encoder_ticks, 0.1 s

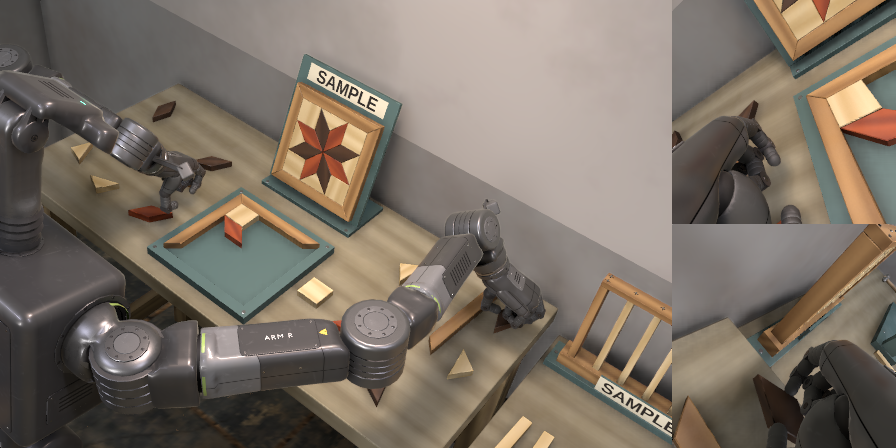R joints 105 45 -95 53 -123 81 -98, 671 -510 36, 4 1 -100, 35 -94 0, 17, tips 17 24 107, 18 68 108, 6 44 66, -10 41 59, -21 40 54. L joints 109 41 -92 128 59 -91 97, 467 118 48, 1 -3 -100, -99 -16 0, 25, tips 17 -19 106, 17 -74 107, 6 -44 74, -10 -40 66, -22 -39 59. Torso joints 166. Base. Camera -311 -770 1074, 62 41 -67, 63 -77 10
3243,2562,966,2654,654,2967,927,17,17,24,107,18,68,108,6,44,66,-10,41,59,-21,40,54,3284,2517,996,3509,2719,1013,3148,25,17,-19,106,17,-74,107,6,-44,74,-10,-40,66,-22,-39,59,166,0,0,2048

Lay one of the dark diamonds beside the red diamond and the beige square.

3264,2578,968,2731,653,3009,952,2,18,31,104,19,59,104,6,44,64,-10,41,58,-20,41,52,3284,2617,1001,3563,2724,997,3137,25,17,-19,106,17,-75,107,6,-43,74,-10,-40,66,-21,-39,59,166,0,0,2048
